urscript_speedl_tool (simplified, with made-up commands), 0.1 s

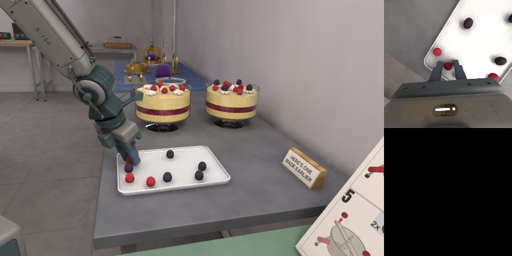R -148 336 625, 23 92 31, 80 0 -59, 29. Base. Camera 360, 2 37 93, 100 -4 0

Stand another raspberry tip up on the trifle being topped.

speedl(in_tool([0.000, 0.000, 0.000, 0.00, 0.00, 0.00]), a=5)
rq_move(187)
set_base([0.000, 0.000, 0.00])
